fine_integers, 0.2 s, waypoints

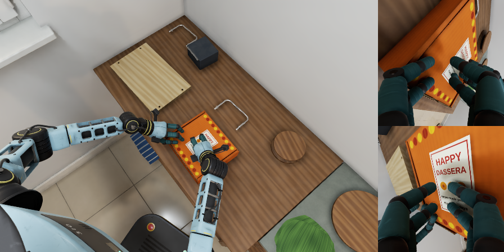R 533 37 889, 43 56 -71, -41 -57 -71, 16, tips 19 -14 131, 19 18 132, -19 18 132, -19 -13 131. L 514 123 886, 42 -61 -67, 38 -56 74, 21, tips 19 20 131, 19 -17 130, -19 -18 130, -19 21 131. Base. Camera 231 -164 1854, 33 26 -91, 55 -83 -4
53266,3738,88875,-22624,7371,-3208,1570,1880,-1411,13096,1857,1779,13190,-1857,1774,13240,-1857,-1341,13080,51417,12278,88634,22242,6842,3074,2115,1868,2049,13081,1857,-1686,12988,-1857,-1819,13035,-1857,2073,13127,0,0,0

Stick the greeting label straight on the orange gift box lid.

51693,4404,89890,-22639,7398,-3022,2737,1880,-1382,13113,1857,2879,13390,-1857,2574,13440,-1857,-1376,13091,51625,12365,90053,22198,6826,3059,3211,1867,2010,13086,1857,-2741,13181,-1857,-2499,13224,-1857,2092,13135,11,18,3
